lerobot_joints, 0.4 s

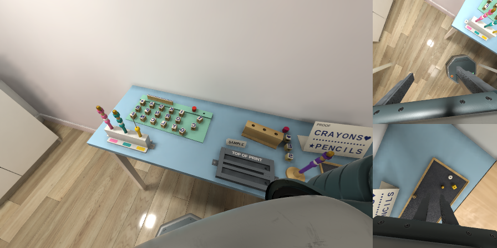R joints 94 135 -97 79 -91 85 -133, -40 -859 136, 1 1 -100, -98 21 -1, 28. L joints 116 77 -86 117 -70 113 -135, 423 456 390, 0 0 -100, 0 -100 0, 128. Torso joints 842. Base. Camera 121 -26 651, 57 -21 -80, -35 -94 0
{"right_j1.pos": 93.9, "right_j2.pos": 134.6, "right_j3.pos": -97.5, "right_j4.pos": 78.9, "right_j5.pos": -91.0, "right_j6.pos": 85.2, "right_j7.pos": -133.2, "right_grip.pos": 22, "left_j1.pos": 116.0, "left_j2.pos": 77.0, "left_j3.pos": -85.9, "left_j4.pos": 117.4, "left_j5.pos": -70.1, "left_j6.pos": 113.0, "left_j7.pos": -135.2, "left_grip.pos": 100, "t1.pos": 842.0, "forward.pos": 0.0, "left.pos": 0.0, "turn_left.pos": 0.0}

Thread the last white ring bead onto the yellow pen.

{"right_j1.pos": 102.0, "right_j2.pos": 132.4, "right_j3.pos": -107.4, "right_j4.pos": 60.2, "right_j5.pos": -93.1, "right_j6.pos": 78.8, "right_j7.pos": -145.2, "right_grip.pos": 22, "left_j1.pos": 115.8, "left_j2.pos": 77.1, "left_j3.pos": -85.9, "left_j4.pos": 117.6, "left_j5.pos": -70.3, "left_j6.pos": 112.8, "left_j7.pos": -135.3, "left_grip.pos": 100, "t1.pos": 843.5, "forward.pos": 0.0, "left.pos": -0.1, "turn_left.pos": 0.0}
